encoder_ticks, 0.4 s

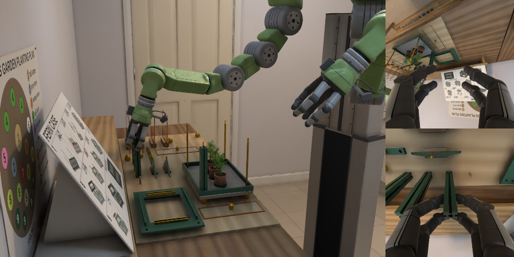R joints -1 41 9 51 144 98 76, 736 -212 131, 33 -9 -94, 27 96 0, 13, tips 18 -14 146, 18 16 146, -18 5 143, -18 -5 143. L joints 42 -13 82 61 109 -153 -82, 500 353 336, 50 -41 -76, 64 77 0, 52, tips 18 34 147, 18 -33 146, -18 -33 146, -18 34 146. Torso joints 844. Base. Camera 1162 1003 550, -46 -84 -27, -87 48 -1
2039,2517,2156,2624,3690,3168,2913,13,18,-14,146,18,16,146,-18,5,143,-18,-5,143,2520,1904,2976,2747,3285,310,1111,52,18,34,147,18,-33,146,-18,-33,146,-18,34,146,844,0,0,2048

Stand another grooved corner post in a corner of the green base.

2008,2478,2222,2680,3625,3287,2878,0,18,17,128,18,-27,118,-18,-27,120,-18,27,120,2522,1903,2977,2746,3287,309,1111,52,18,34,146,18,-34,146,-18,-34,146,-18,34,146,844,0,0,2048
